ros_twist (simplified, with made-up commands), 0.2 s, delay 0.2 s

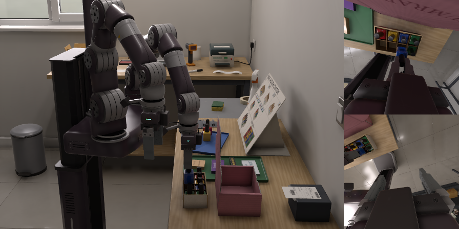R 258 -360 290, 0 0 -100, 0 -100 0, 94. L 324 -149 142, 0 1 -100, 19 -98 -1, 16. Base. Camera 558 -1494 821, -20 92 -34, 98 21 -1

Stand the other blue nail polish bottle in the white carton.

right_twist: {linear: {x: 0.000, y: 0.000, z: 0.000}, angular: {x: 0.00, y: 0.00, z: 0.00}}
right_gripper: {position: 0.094}
left_twist: {linear: {x: -0.002, y: 0.004, z: -0.002}, angular: {x: 0.00, y: 0.00, z: 0.00}}
left_gripper: {position: 0.000}
cmd_vel: {linear: {x: 0.000, y: 0.000}, angular: {z: 0.00}}
